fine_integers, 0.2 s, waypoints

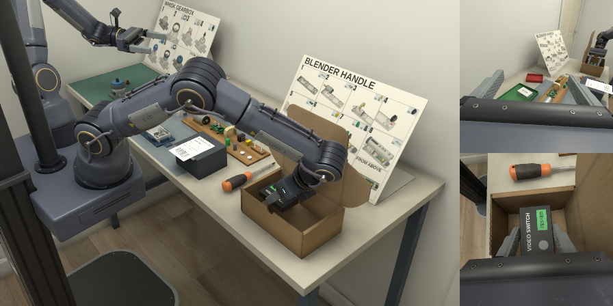R 324 -561 66, 6 61 -79, 100 -10 0, 55. L 457 123 263, 47 -88 -7, -88 -47 -6, 110. Base. Camera -339 -1097 766, 56 61 -56, 72 -69 -3
32365,-56114,6632,-19383,-17537,-6684,5543,45743,12298,26319,16126,-10270,15521,11000,0,0,0

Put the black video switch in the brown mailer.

32392,-56132,4037,-19407,-17550,-6686,4700,45726,12291,26328,16110,-10267,15536,11000,5,1,-1
